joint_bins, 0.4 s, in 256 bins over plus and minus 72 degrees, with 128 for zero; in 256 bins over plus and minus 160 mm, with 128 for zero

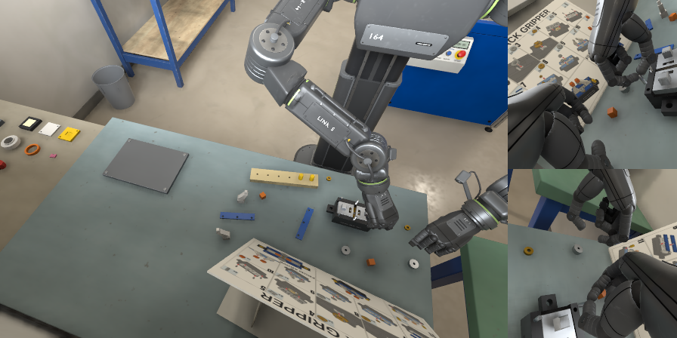R joints 82 20 -107 90 57 -40 43, 537 39 67, -1 0 -100, 71 70 0, 0, tips 15 31 91, 16 44 92, 5 37 53, -8 36 47, -18 35 43. L joints 78 49 -104 96 75 -19 8, 564 133 79, 12 -18 -97, -68 70 -22, 13, tips 14 -21 91, 14 -58 91, 5 -37 63, -8 -34 55, -18 -33 50. Torso joints 786. Base. Camera 855 -162 677, -52 -17 -84, -30 95 -1

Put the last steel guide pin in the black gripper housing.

127 127 128 126 128 129 127 0 128 126 129 127 130 129 128 128 129 128 127 129 128 128 128 128 128 128 128 128 128 128 42 128 128 128 128 128 128 128 128 128 128 128 128 128 128 128 128 128 128 128
